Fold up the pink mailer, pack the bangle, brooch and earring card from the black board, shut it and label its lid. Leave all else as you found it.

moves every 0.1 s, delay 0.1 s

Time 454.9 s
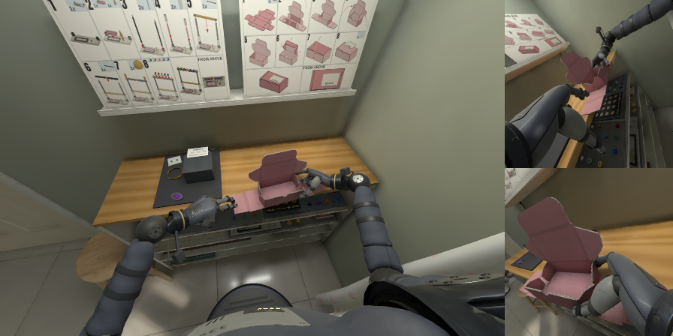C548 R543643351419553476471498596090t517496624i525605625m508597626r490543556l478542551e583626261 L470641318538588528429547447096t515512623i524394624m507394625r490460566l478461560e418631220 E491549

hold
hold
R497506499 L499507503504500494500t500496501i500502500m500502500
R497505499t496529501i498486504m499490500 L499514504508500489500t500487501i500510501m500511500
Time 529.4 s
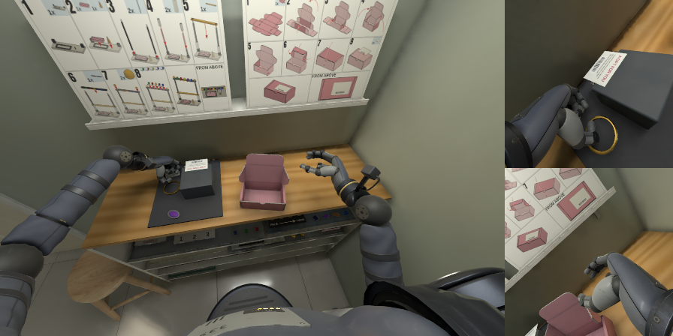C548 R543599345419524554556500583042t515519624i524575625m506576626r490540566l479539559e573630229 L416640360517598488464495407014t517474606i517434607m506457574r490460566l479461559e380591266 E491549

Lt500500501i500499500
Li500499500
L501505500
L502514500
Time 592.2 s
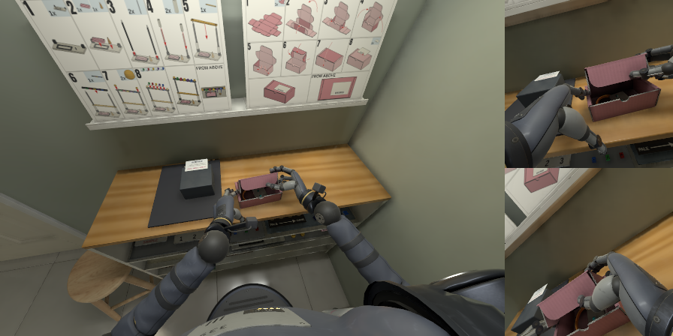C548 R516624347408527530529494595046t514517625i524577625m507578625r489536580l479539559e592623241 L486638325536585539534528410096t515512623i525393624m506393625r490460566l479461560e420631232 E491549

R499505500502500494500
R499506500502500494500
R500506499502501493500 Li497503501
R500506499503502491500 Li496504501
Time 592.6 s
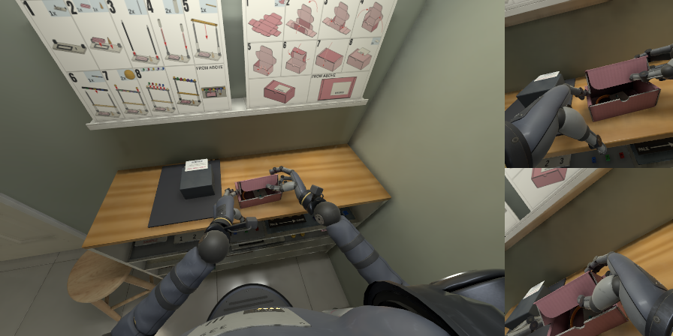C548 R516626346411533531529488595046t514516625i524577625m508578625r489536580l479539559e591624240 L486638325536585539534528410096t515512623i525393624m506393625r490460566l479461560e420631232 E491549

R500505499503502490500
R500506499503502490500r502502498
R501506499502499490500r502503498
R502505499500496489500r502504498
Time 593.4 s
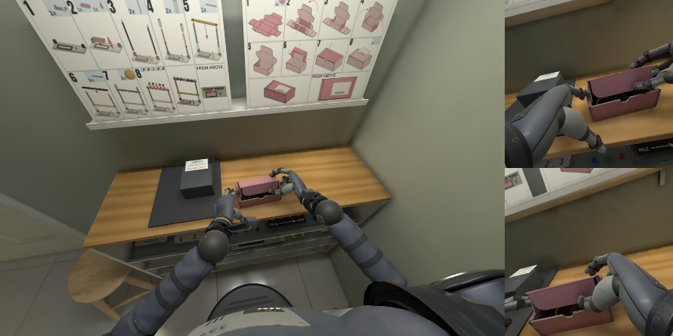C548 R516628344420553529518476595048t514515625i524577625m508579625r490539579l479539559e595622242 L486638325536585540533528410096t515512623i524394624m506393625r490460566l479461560e420631232 E491549

R501503501
hold
R501503501499499499500 L499506501
R502504502498496495500
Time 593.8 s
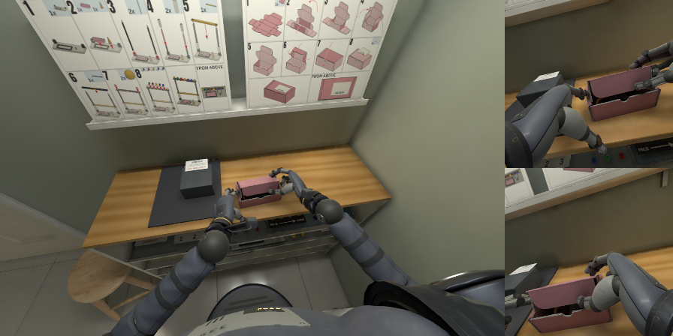C548 R517628344421555527516476596048t514515625i524577625m508579625r490538579l479539559e596621243 L486638325536585539533528410096t515512623i524393624m506393625r490460566l479461560e420631232 E491549

R502504502497492491500 Li496505501
R503504503496490488500
R503504503495490488500
R502504501494494489500 Li496505501
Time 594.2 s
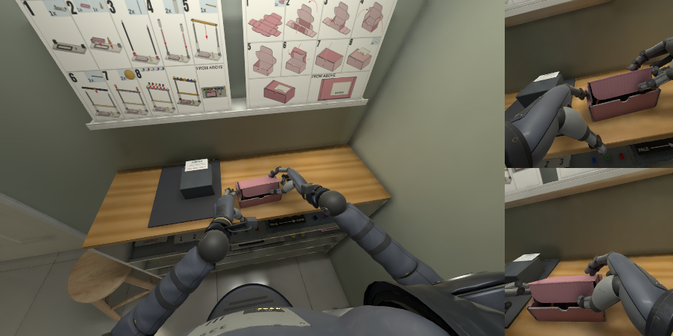C548 R517628344428568514499479598049t514515625i524577625m508580625r490538579l479539559e606613254 L486638325536585540533528410096t515512623i524395624m506393625r490460566l479461560e420631232 E491549

R501505500492499489500
R500505500492501489500
R500505500492502490500
R500505500491501491500t501503500
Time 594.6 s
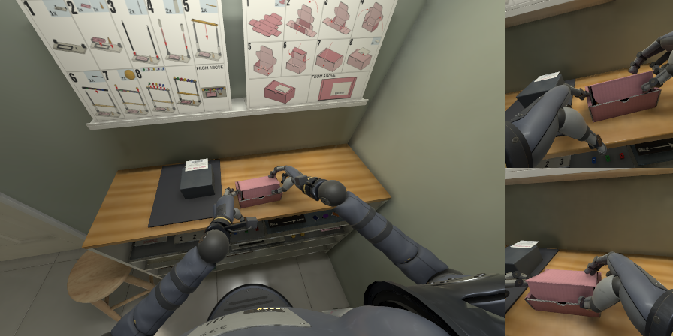C548 R518629344437577509498487599049t512515625i524577625m509581625r490538579l479539559e605612260 L486638325536584540533528410096t515512623i524395624m506393625r490460566l479461560e420631232 E491549

R500505500490501492500
R500506500490501492500
R500506500490501493500
R501506500493500495500t502502500 Li496503500
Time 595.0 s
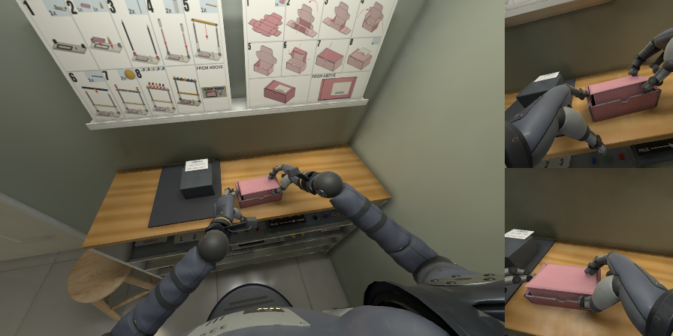C548 R517629343446584499498499600049t512515625i524577625m509582625r490538579l479539559e603612268 L486638325536584540533528410096t515512623i524395624m506393625r490460566l479461560e420631232 E491549

hold
Li495502500
Li495501499
hold
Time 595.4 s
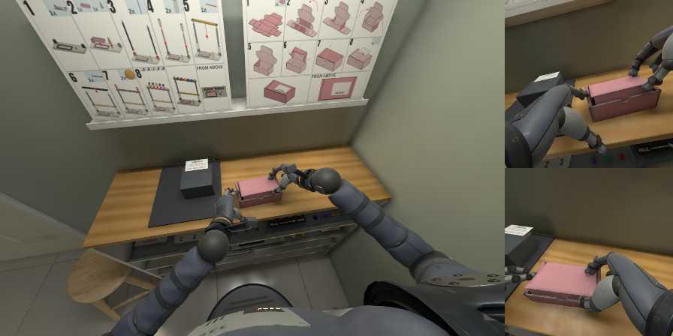C548 R517629343447585499497500600050t513515625i524577625m510582625r490538579l479539559e603612269 L486638325536584540533528410096t515512623i524395624m506393625r490460566l479461560e420631232 E491549

R501504500496501499500 Li496500499
R497498501492501496500 Li496500499
R493491501488501493500 Li496499499
R491490494491501495500
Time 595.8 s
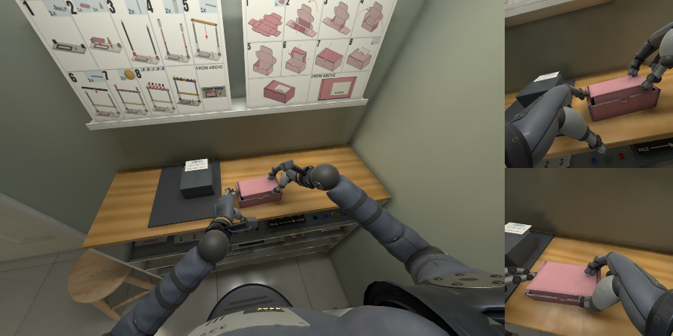C548 R516627343451587491498509600046t514517625i524577625m507577625r490538579l479539559e600611275 L486638325536585540533528410096t515512623i523393624m506393625r490460566l479461560e420631232 E491549

R491493486r500497501 Li496499499
R492495481r500495501
R495497488r501495501
Rr501496502 Li497499499
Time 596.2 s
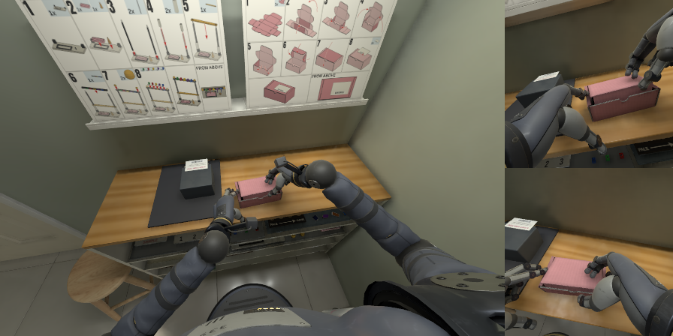C548 R513625336452587489499511599044t514517625i524577625m507575625r490534580l479539559e598612275 L486638325536585539533528410096t515512623i523392623m506393625r490460566l479461560e420631232 E491549

Rr501497502 Li497499499
L500501501500500500500
Li497499499
Rr500499500 L499501501
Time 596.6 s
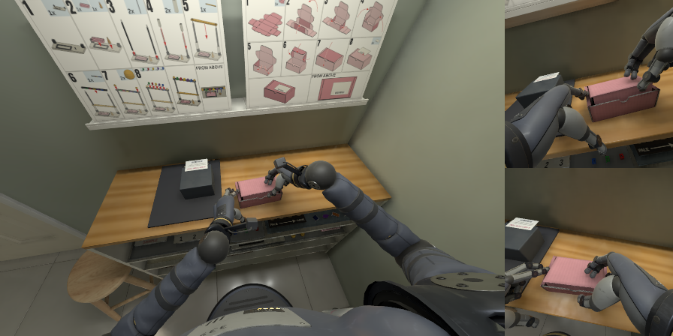C548 R513625336452587489499512599044t514517625i524577625m507575625r491531582l479539559e598612275 L487638324536584540533529410096t515512623i522393624m506393625r490460566l479461560e420631232 E491549

R500500500 Li499497498
hold
Li500496498
R498500497 L498504501498499500500
R497500493 L498508501497498499500i500496498
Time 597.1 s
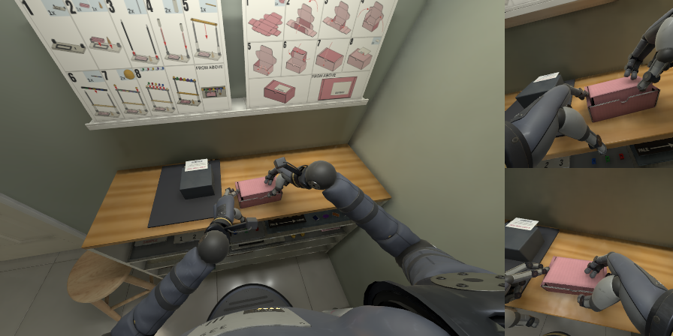C548 R513625336452587489499512599044t514517625i524577625m507575625r491530582l479539559e598612275 L486638325536585540533528410096t515512623i523393624m506393625r490460566l479461560e420631232 E491549

R498503492 L498508500497499499500
R499507495 L498507500497499500500
R500510498
R500512498
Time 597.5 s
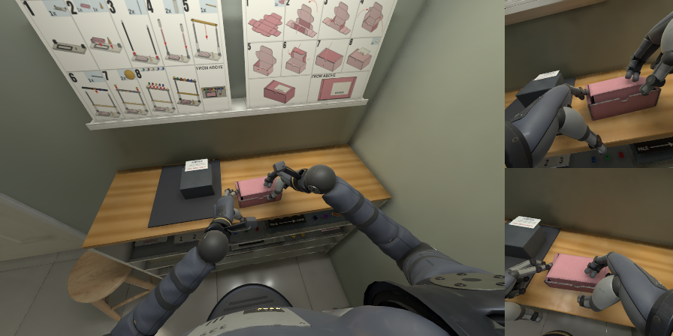C548 R512626334452587490499511599044t514517625i524577625m507575625r491530582l479539559e599613273 L486639325536585539534527410096t515512623i525390623m506393625r490460566l479461560e420631232 E491549

R500511499 L499506501i497500499
R500509499 Li496500499
R500509500
R500509500 Li496501499
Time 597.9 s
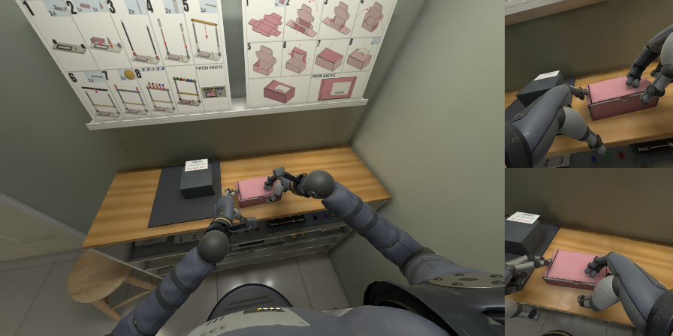C548 R513630333452587490499511599044t514517625i524577625m507576625r491530582l479539559e599614271 L486639325536585539534527410096t515512623i525390623m506393625r490460566l479461560e420632232 E491549

R500507501 L499501501
L499494501i495501500
R499499500 L500488502
R500491499 L500484501
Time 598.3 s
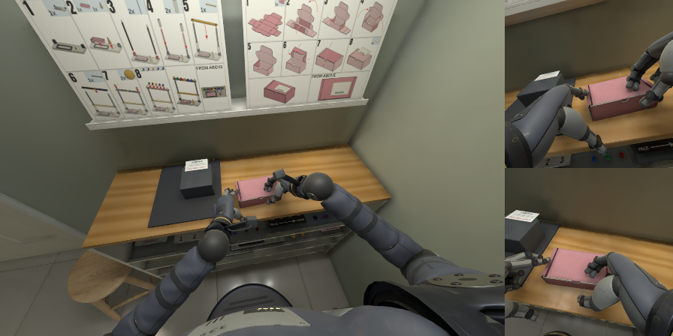C548 R513631332452587490499511599044t514517625i524577625m507575624r491530582l479539559e599614270 L486636324536585538534526410096t515512623i521395624m506393625r490460566l479461560e422632233 E491549

R500484500 L495476510499502502500i502499499
R500481500 L488468523498505506500i503499500e493492542
R499487500 L484464532497507508500e490486554
L483464534497507508500
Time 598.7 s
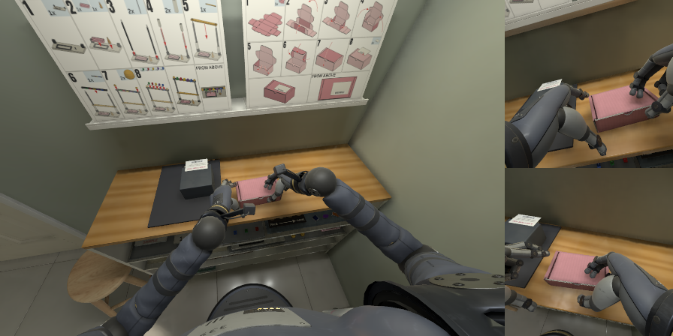C548 R513625332452587489499512599044t514517625i524577625m507575625r491530582l479539559e599613273 L483625331532588535529526408096t515512623i523396625m506393625r490460566l479461560e420629248 E491549

L489474523498505506500
L496489508
L499498500
hold
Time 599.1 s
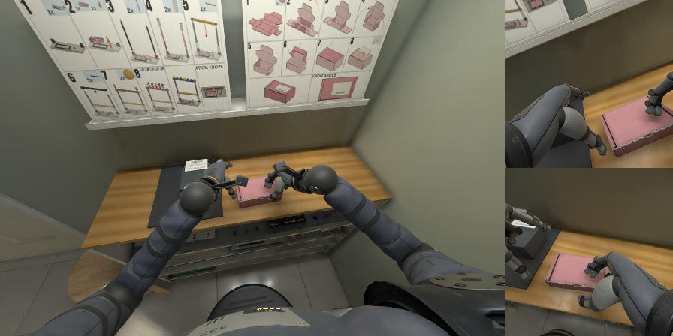C548 R512624332452587489499512599044t514517625i524577625m507575625r491530582l479539559e599613273 L479617338528591530521525406096t515512623i523394624m506393625r490460566l479461560e419625257 E491549

hold
hold
R518494506501498500500t501495499i500504500m500507500r499508486
R535489512501494500500t501491499i500508500m500511500 L503501500499500501500
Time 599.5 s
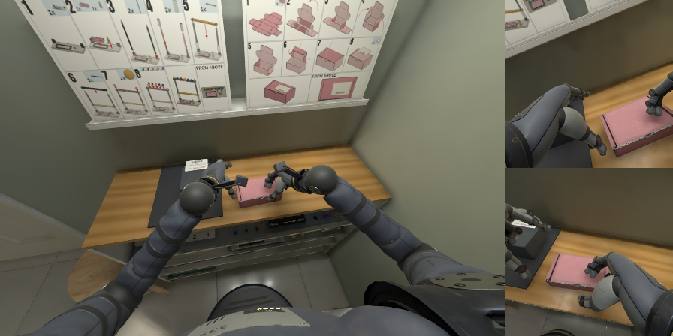C548 R515623333453587489498511599045t515517625i524578625m507576625r491531579l479539559e602611272 L479617338528591531522525406096t515512623i523394624m506393625r490460566l479461560e419625257 E491549

R537491519502489501500 L517505504494499505500e515495521
R531496524503484501500 L532509509489499510500e525486542
R528498528504482501500r500502498 L538511512486499512500e535482546
R527498528504482501500r500502498 L538511512485498512500e544482539
